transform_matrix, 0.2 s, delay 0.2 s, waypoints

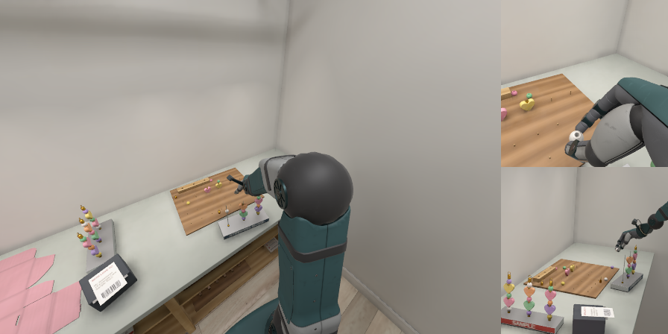R 581 -68 171, 42 38 -83, 67 -74 0, 6, tips 16 31 125, 16 60 126, 6 44 67. Base. Camera 19 135 717, 74 -35 -57, -43 -90 0
matrix: 0.613 0.668 0.422 0.581 0.552 -0.744 0.376 -0.068 0.565 0.002 -0.825 0.171; gripper: 0.006; thumb: 0.016 0.031 0.125; index: 0.016 0.060 0.126; middle: 0.006 0.044 0.067
base: 0.000 0.000 0.000

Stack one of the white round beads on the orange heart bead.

matrix: 0.646 0.629 0.433 0.501 0.519 -0.777 0.355 -0.078 0.560 -0.005 -0.829 0.192; gripper: 0.000; thumb: 0.016 0.037 0.123; index: 0.017 0.054 0.124
base: 0.001 0.000 0.000
